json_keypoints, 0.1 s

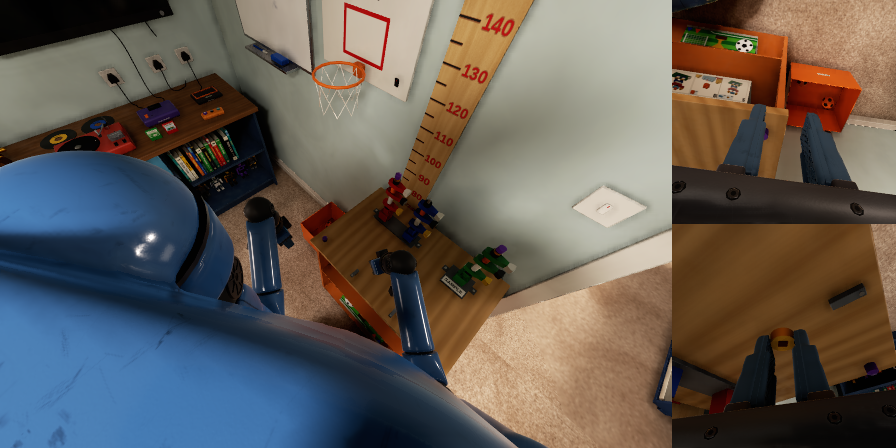R 447 50 797, 26 30 -92, -74 68 1, 20. L 343 369 873, 16 -6 -98, 37 93 0, 34. Base. Camera 90 32 1593, 47 25 -85, 47 -88 0
{"right": {"points": [415.5, 15.0, 906.9, 461.8, 36.8, 796.5, 432.2, 64.1, 796.9]}, "left": {"points": [323.1, 376.3, 991.3, 352.8, 393.8, 873.1, 332.5, 343.4, 873.1]}, "base": [0.0, 0.0, 0.000]}

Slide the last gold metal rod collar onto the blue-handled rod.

{"right": {"points": [454.8, 13.0, 949.9, 487.8, 44.2, 838.3, 471.3, 56.3, 838.7]}, "left": {"points": [324.0, 376.5, 990.9, 353.6, 393.9, 872.7, 333.2, 343.5, 872.7]}}
